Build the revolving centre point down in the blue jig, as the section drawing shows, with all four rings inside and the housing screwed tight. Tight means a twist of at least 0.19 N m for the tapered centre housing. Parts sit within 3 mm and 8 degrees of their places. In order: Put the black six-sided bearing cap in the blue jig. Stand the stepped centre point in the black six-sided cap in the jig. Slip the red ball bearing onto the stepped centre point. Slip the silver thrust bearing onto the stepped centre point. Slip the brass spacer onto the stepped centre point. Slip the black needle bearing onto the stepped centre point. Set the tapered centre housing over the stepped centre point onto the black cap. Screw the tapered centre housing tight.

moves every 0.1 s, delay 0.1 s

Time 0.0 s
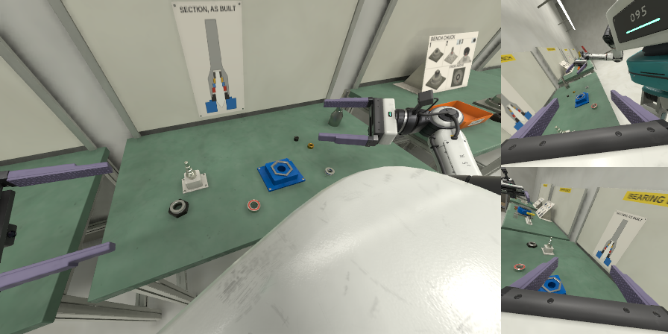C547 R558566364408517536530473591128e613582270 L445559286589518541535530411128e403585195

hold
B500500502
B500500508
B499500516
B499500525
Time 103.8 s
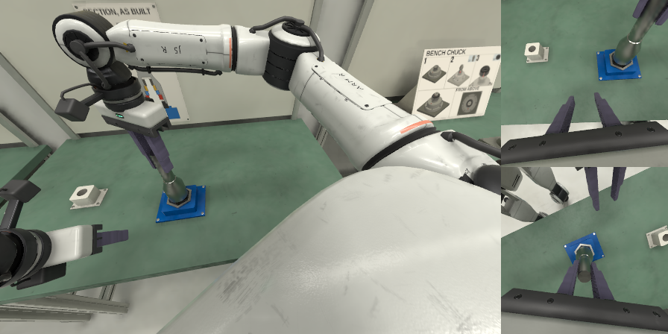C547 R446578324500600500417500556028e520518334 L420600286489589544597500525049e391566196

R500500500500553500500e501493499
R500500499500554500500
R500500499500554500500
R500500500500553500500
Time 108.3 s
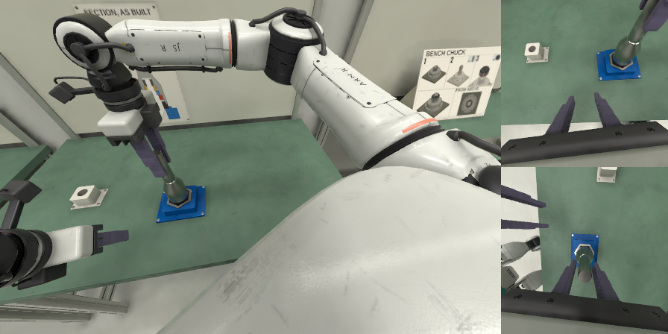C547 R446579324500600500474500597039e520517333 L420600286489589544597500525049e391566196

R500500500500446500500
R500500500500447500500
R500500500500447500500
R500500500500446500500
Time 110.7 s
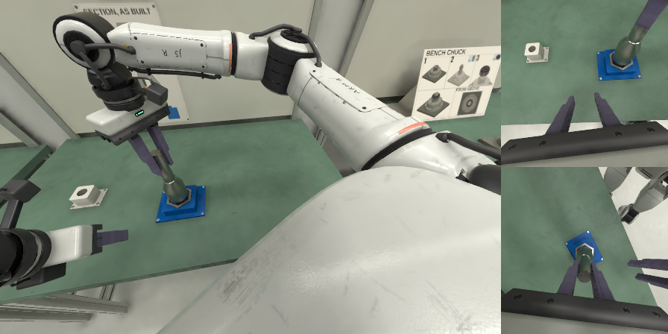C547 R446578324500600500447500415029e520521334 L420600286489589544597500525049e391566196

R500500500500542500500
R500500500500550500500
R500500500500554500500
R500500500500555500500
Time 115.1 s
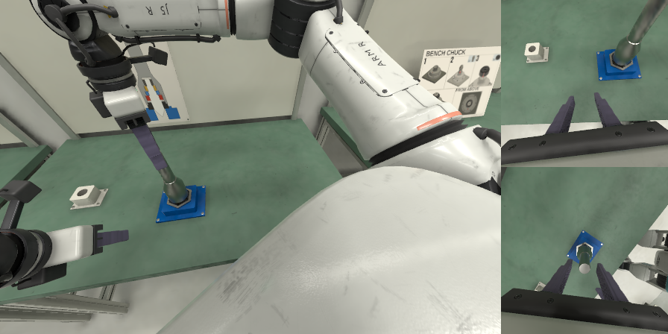C547 R446566324499600501560501420060e522503329 L420600286489589544597500525049e391566196

R508477509506490506500
R514484514507490508500
R521490519507489510500
R526494523507489510500
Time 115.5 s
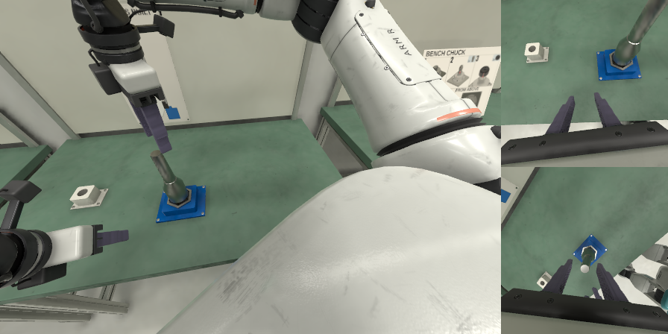C547 R452559330486599509571517432060e536500332 L420600286489589544597499525049e391566196

R526497523507490509500
R524497520507490508500
R519498516505492506500
R512499511503495504500
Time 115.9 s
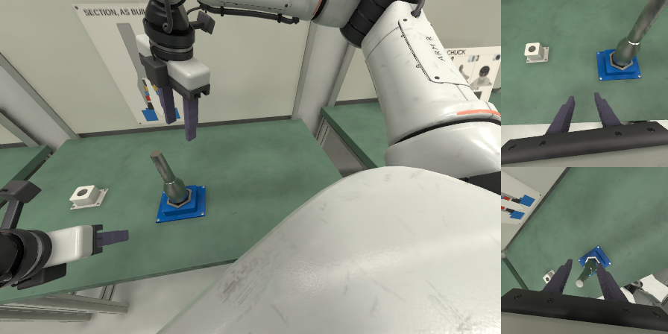C547 R462557338472595516577532445060e555504336 L420600286489589544597500525049e391566196

R506500505
hold
hold
hold
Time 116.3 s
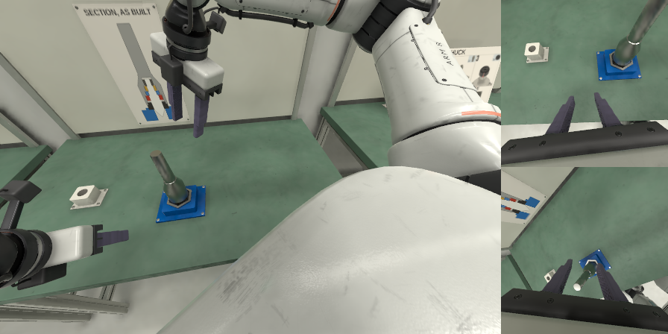C547 R464557340470594516578534447060e558505336 L420600286489589544597500525049e391566196

hold
hold
hold
hold
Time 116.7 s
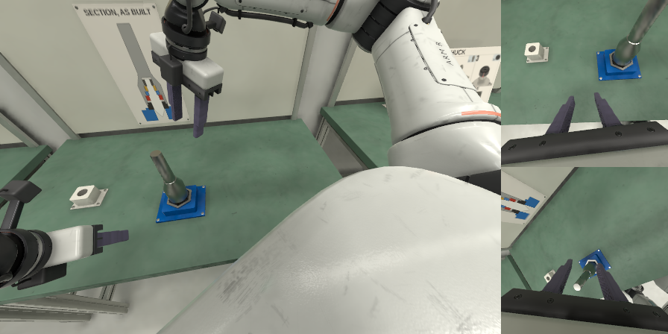C547 R464557340470594516578534447060e558505336 L420600286489589544597500525049e391566196

hold
hold
hold
hold
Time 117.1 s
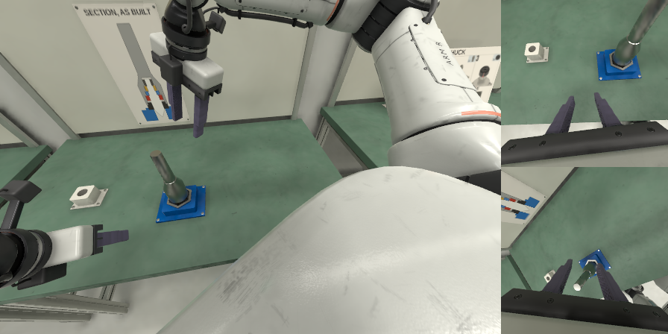C547 R464557340470594516578534447060e558505336 L420600286489589544597500525049e391566196

done
